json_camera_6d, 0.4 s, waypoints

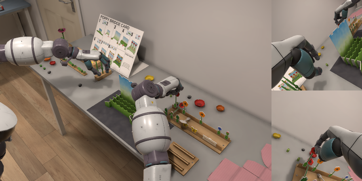R 191 23 1203, 40 49 77, 69 -72 10, 0, tips 28 76 141, 30 91 155, 8 54 93. L -184 -107 1353, 42 65 63, -89 43 14, 26, tips 22 -34 153, 30 -81 155, 5 -81 154. Base. Camera 922, -4 -77 -64
{"right": {"position": [0.191, 0.023, 1.203], "rotation": [-0.601, -0.493, 0.629, 0.691, -0.716, 0.099], "gripper": 0.000, "thumb": [0.028, 0.076, 0.141], "index": [0.030, 0.091, 0.155], "middle": [0.008, 0.054, 0.093]}, "left": {"position": [-0.184, -0.107, 1.353], "rotation": [0.178, 0.623, -0.762, -0.892, 0.430, 0.143], "gripper": 0.026, "thumb": [0.022, -0.034, 0.153], "index": [0.030, -0.081, 0.155], "middle": [0.005, -0.081, 0.154]}, "base": [0.000, 0.000, 0.000]}

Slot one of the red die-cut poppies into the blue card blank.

{"right": {"position": [0.113, 0.025, 1.174], "rotation": [-0.599, -0.493, 0.631, 0.692, -0.715, 0.099], "gripper": 0.000, "thumb": [0.026, 0.078, 0.140], "index": [0.030, 0.089, 0.155], "middle": [0.008, 0.054, 0.093]}, "left": {"position": [-0.185, -0.107, 1.352], "rotation": [0.178, 0.623, -0.761, -0.891, 0.430, 0.143], "gripper": 0.026, "thumb": [0.022, -0.034, 0.153], "index": [0.030, -0.081, 0.154], "middle": [0.005, -0.081, 0.154]}, "base": [0.000, 0.000, 0.000]}
